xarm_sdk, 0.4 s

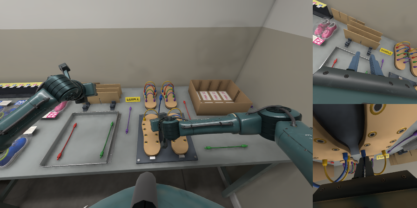R 528 -47 66, 77 14 -62, -18 98 0, 5. L 579 268 214, 77 12 -63, 17 -98 2, 30. Base. Camera 110 -6 539, 75 -5 -66, -7 -100 0
right.set_servo_cartesian([528.4, -46.6, 65.9, -179.9, 51.4, -169.7])
right.set_gripper_position(35)
left.set_servo_cartesian([579.3, 268.5, 214.5, 178.5, -50.9, 11.2])
left.set_gripper_position(229)
base.move(0.0, 0.0, 0.0)

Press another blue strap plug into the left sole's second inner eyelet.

right.set_servo_cartesian([528.0, -47.8, 64.0, -179.5, 50.2, -169.4])
right.set_gripper_position(4)
left.set_servo_cartesian([581.7, 268.5, 213.4, 178.5, -50.7, 11.1])
base.move(-0.1, 0.1, 0.0)
